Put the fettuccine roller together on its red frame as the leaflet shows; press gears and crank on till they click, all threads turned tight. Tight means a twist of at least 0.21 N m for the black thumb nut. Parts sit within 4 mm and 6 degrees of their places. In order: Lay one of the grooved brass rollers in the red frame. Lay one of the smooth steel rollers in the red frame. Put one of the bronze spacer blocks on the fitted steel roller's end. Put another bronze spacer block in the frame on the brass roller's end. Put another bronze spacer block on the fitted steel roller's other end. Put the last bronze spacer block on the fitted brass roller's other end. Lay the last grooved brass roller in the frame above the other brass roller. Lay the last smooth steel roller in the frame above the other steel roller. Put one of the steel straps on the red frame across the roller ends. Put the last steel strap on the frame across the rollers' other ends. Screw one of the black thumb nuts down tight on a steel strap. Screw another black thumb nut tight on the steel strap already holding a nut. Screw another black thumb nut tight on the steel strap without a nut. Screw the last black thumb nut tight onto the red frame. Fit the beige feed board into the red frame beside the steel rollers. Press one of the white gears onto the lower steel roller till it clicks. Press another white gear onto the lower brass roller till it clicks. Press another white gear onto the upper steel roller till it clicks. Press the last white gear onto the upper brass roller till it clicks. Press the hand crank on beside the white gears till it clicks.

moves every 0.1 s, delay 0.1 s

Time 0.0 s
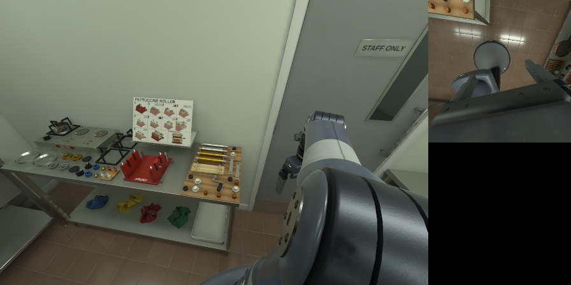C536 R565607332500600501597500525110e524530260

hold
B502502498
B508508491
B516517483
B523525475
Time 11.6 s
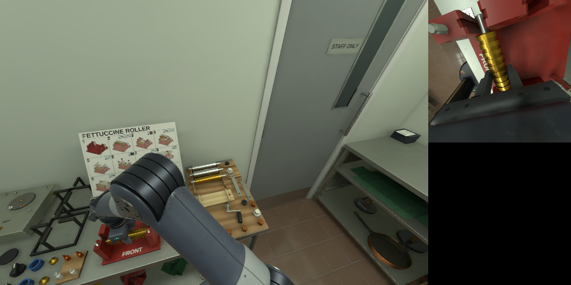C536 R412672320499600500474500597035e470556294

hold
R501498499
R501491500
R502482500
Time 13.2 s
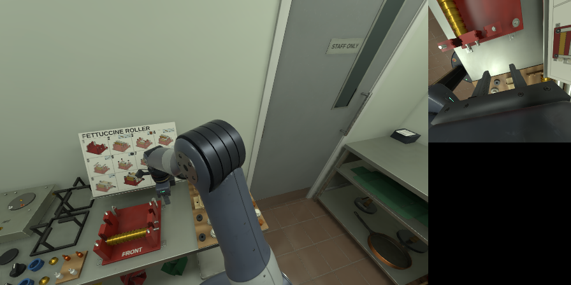C536 R452648355499600500474500597044e499543303

R539499551
R538500553
R536503554
R534505555
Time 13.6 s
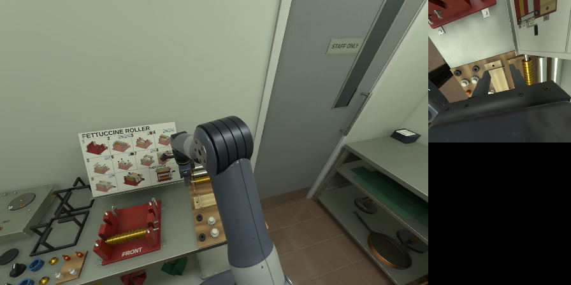C536 R468647378499600500474500596044e504548315

R531509555
R528514554
R522521551
R516527544
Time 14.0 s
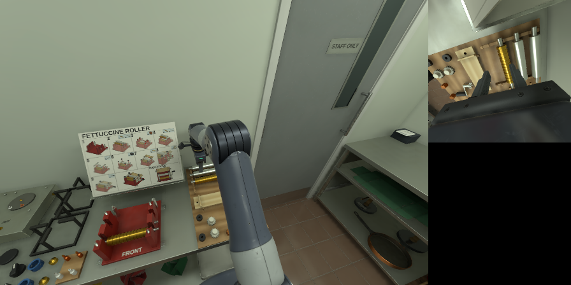C536 R481653402499600500474500596044e507561331

R509532533
R504534521
R501529510
R500520503
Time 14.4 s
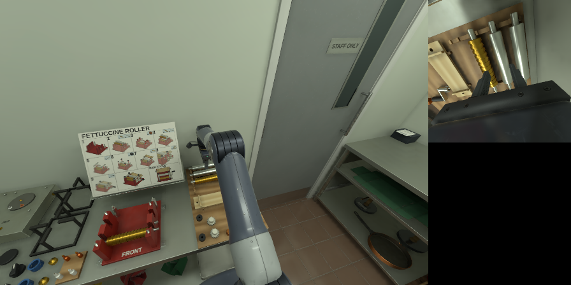C536 R485667415499600500474500596044e507574341

R500509500
hold
R500499499
hold
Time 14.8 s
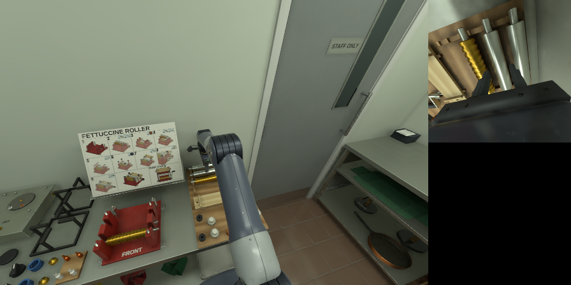C536 R485671416499600500474500596044e507575342

R500500500
R500506499
R500513499
R500516499
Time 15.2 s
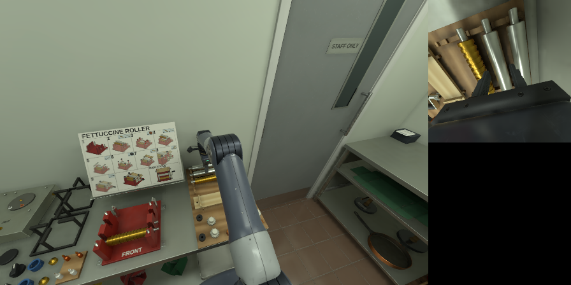C536 R484674416499600500474500596044e506577343

R500516499501500500500
R500515499
R500511499500500500482
R501506499
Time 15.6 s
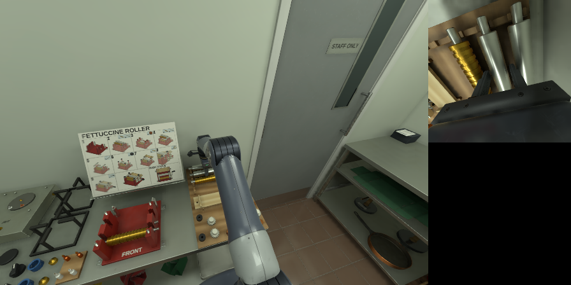C536 R484680416500600501474499596044e506580344

R501502499
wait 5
R501499500
R501492500
R501484499
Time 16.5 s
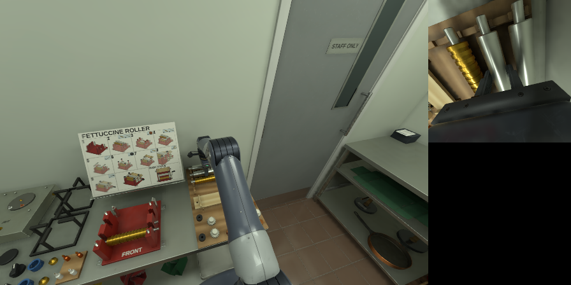C536 R484681416500600500474500596035e506580345

R503477494
R507475486
R513476475
R517477464
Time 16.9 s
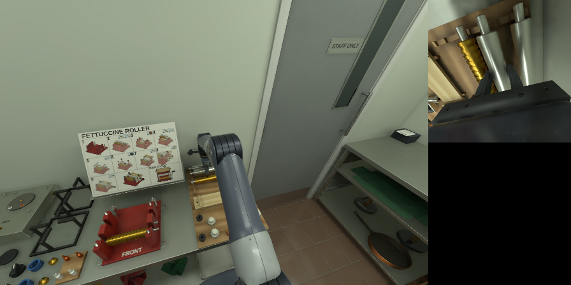C537 R486672412500600501474499596035e508570339

R517477454
R515476447
R506477444
R496478443
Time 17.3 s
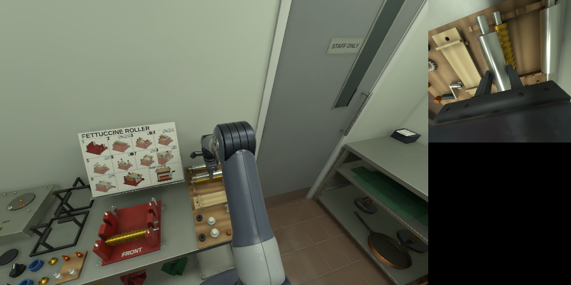C536 R493663391499600501474499597035e512552323

R483480445
R472481448
R462483454
R455485459
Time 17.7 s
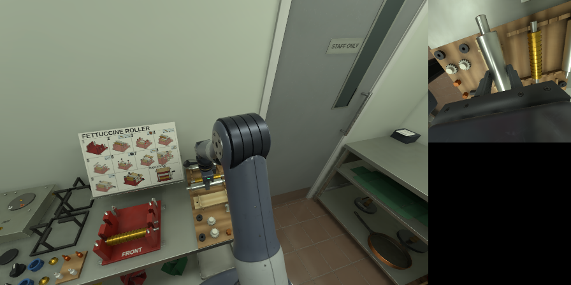C536 R484656368500600501474499597035e509542307

R451487464
R448488468
R445489472
R443491474
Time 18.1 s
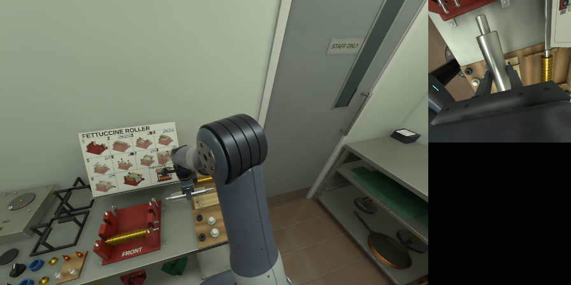C536 R463651353500600501474499597035e502540299

R442492476
R441492478
R440494480
R441496481
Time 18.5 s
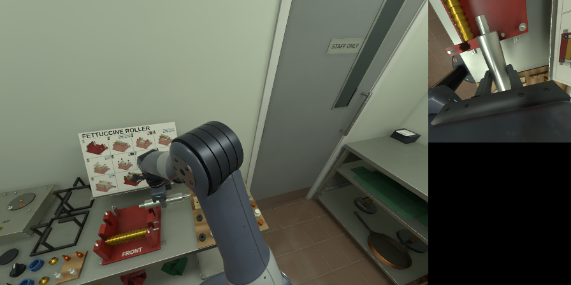C536 R438648343500600500474500597035e491544297

R444498483
R449500485
R459502488
R471504491
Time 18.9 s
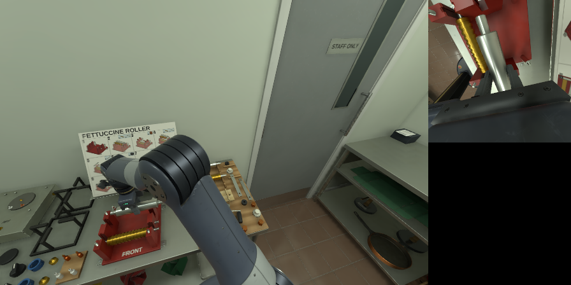C536 R415649336500600500474500596035e478551297

R484507495
R492509497
R498505499
hold
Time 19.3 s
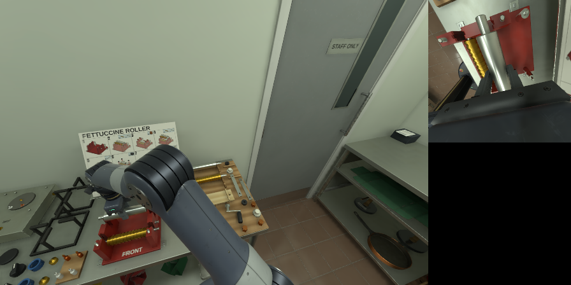C536 R408653334499600500474500597035e474555297

hold
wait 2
R501501500
R500505501
R500507500
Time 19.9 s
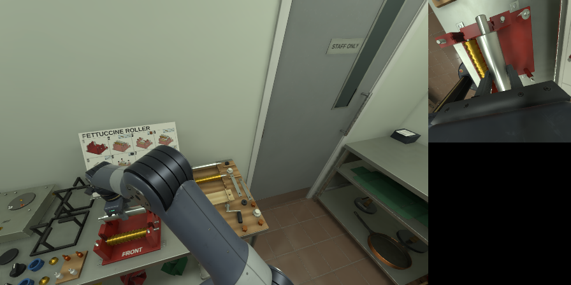C536 R408654334499600500474500596035e473555298

R501508500
R502510499
R502512500
R501516499
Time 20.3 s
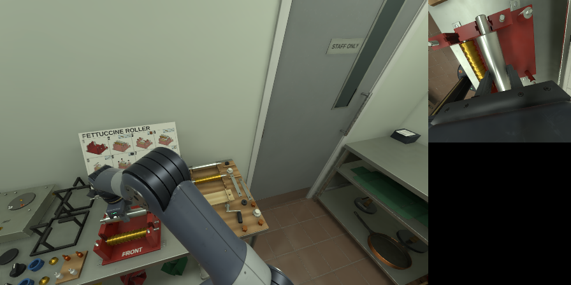C536 R408659334499600500474500597035e472557299

R501520499
R501520499
R501515500
R501509500
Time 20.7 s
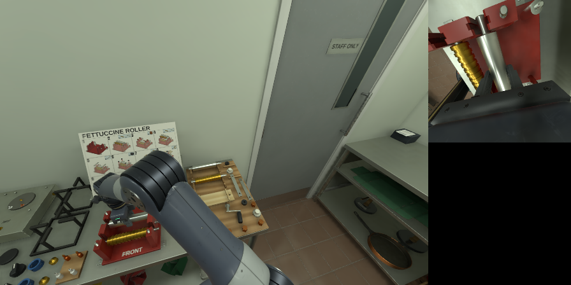C536 R408669334499600500474500597035e469561301

R501505500
R501501499
hold
R502498499
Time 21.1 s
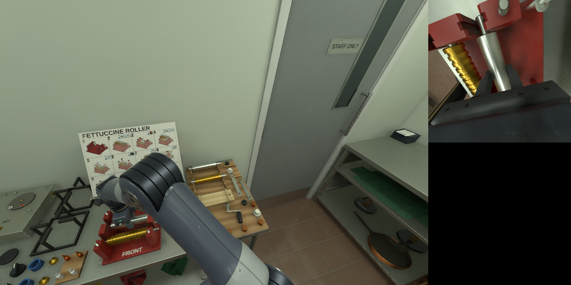C536 R407671334499600500474500597035e468562301

hold
R501500499500500500510
R501500500500500500508
hold
hold
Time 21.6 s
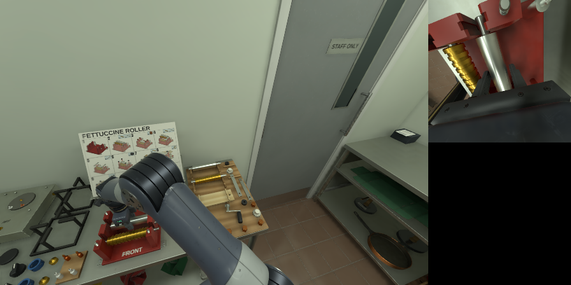C536 R407671334499600500474500597043e468562301

R501498499
R501491499
R501483499
R504474499
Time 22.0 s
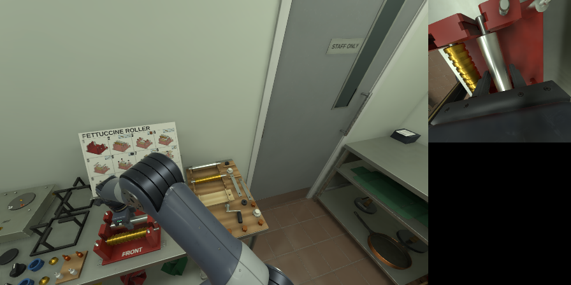C536 R407669334499600500474500597043e469561300

R509470499
R519471499
R531476498500501500485
R544483498
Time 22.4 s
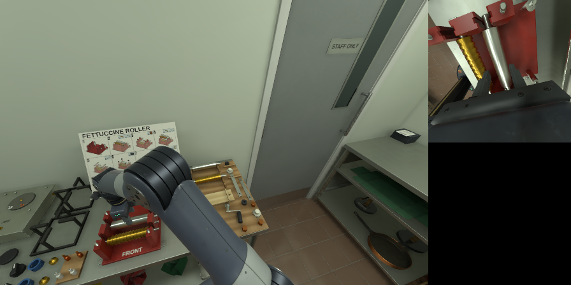C536 R413657334499600500474500597043e478552297

R553489497
R559494497
R562498497500501500500
R563502497
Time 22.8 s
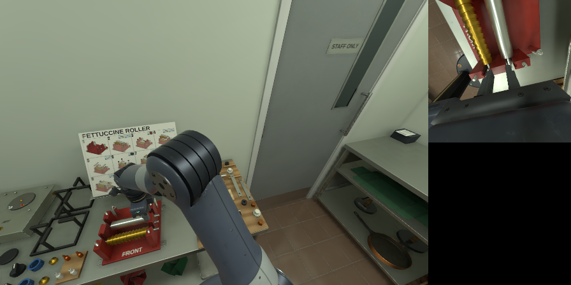C536 R436654333499600500475499597028e493541294

R563504496
R562506496500501499500
R562509497
R561511497
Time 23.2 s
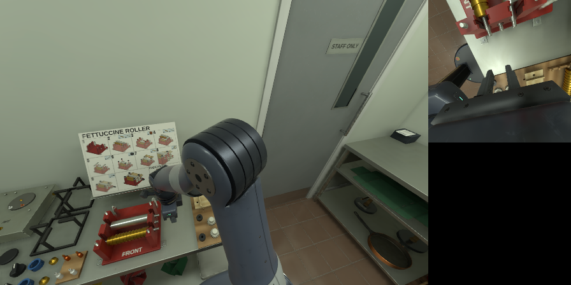C536 R463656332499600500476499597028e506536290

R561512497500501499500
R560513497
R560515498500501500500
R558517498
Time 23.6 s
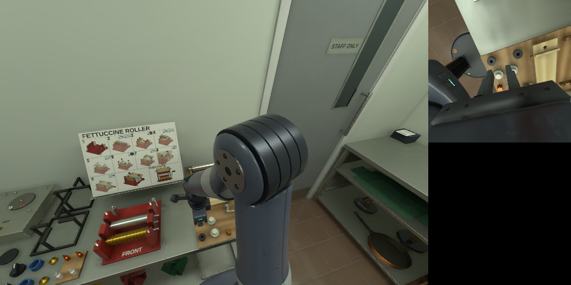C536 R489662331499600500477499597028e516534289

R555519498
R544520499
R534520499500501499500
R521518500
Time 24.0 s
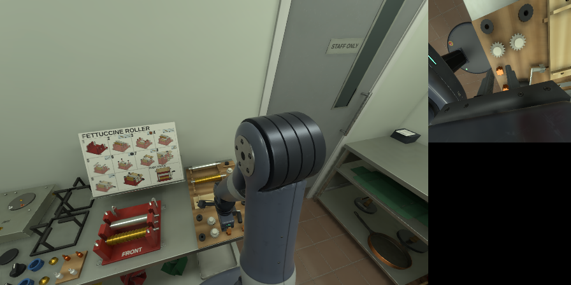C536 R510670330499600501478499598028e521535296

R510515500
R502508501
hold
R500500500
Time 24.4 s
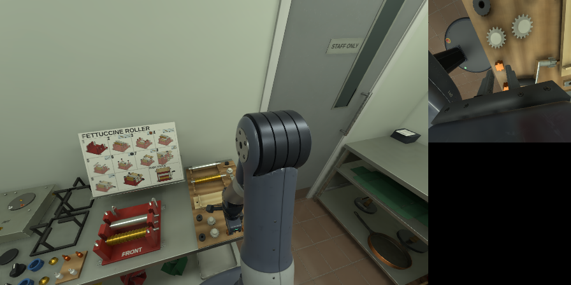C536 R514675330499600500479499598028e521537301

hold
R501501500
R500505499
R500510499
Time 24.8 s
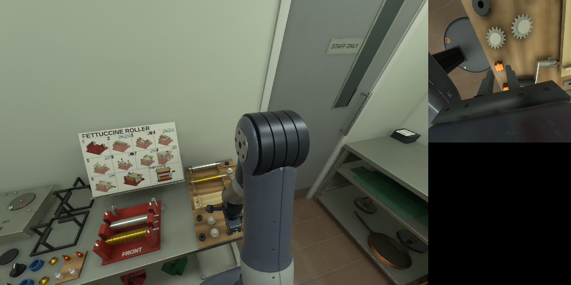C536 R514676330500600501479499598028e520538303

R500513499
R500512500500500500483
R500506500
hold
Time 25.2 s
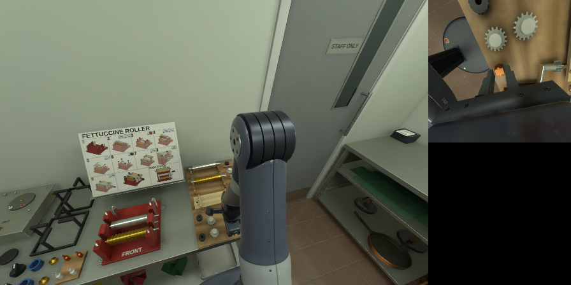C536 R514681330500600500479500598020e519541308

hold
R501500500
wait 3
R500499500
R500492500
R498485499501501500500
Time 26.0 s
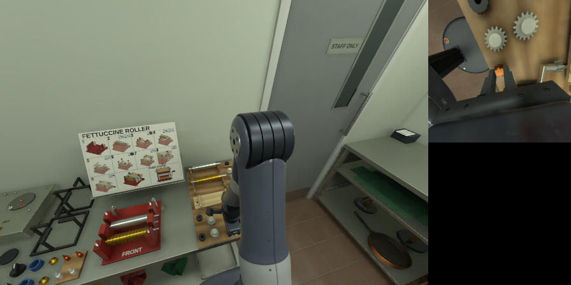C536 R514681330500600500479500598019e520540307

R490480499500505500500
R480479499500509500500
R467478500500513500500
R455477500500516500500
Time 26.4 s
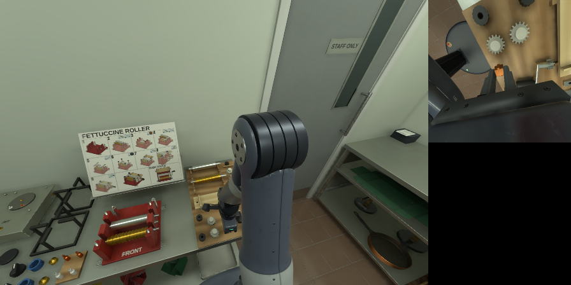C536 R508672330500600501489499599019e518535296

R446477500500518500500
R442478499500520501500
R440480499500521501500
R439481499500521501500
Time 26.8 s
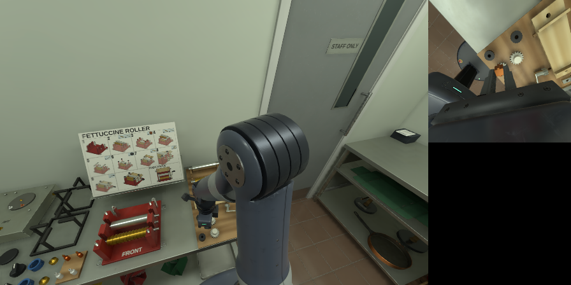C536 R484662330500600501517499599019e511534289

R439482500499520501500
R440483500499520501500
R439484500500521501500
R439485500500520501500
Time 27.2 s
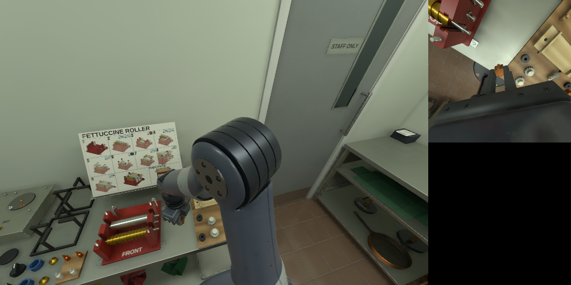C536 R457655329500600500546500589019e501537289

R439486500500520501500
R439487500500520501500
R438488499500521501500
R439490499500521501500
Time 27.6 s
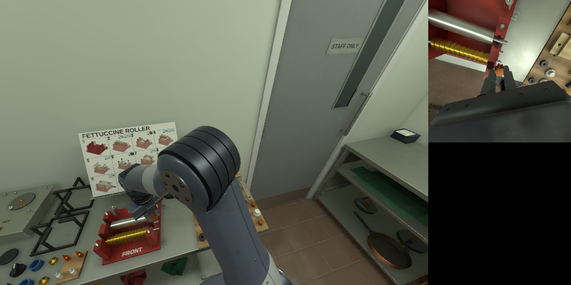C536 R430649329500600500570500571019e488543292

R438491500500520501500
R439493500500520501500
R443497500500519501500
R449500500500517501500
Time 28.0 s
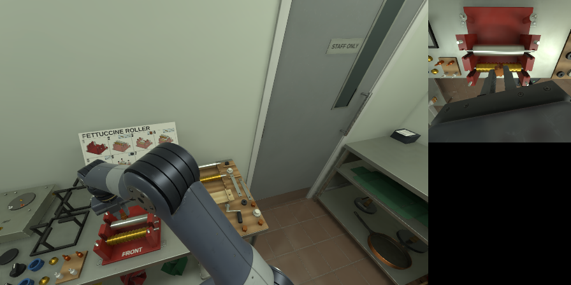C536 R403646328500600500589500546019e472555294

R459505500501514501500
R471510499501511501500
R485513500500507501500
R495513500500503501500
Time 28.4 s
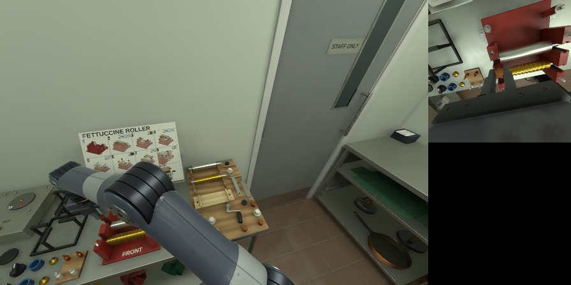C536 R387649328499600500596500528019e462566296

R500508500500501500500
R501502499
hold
hold
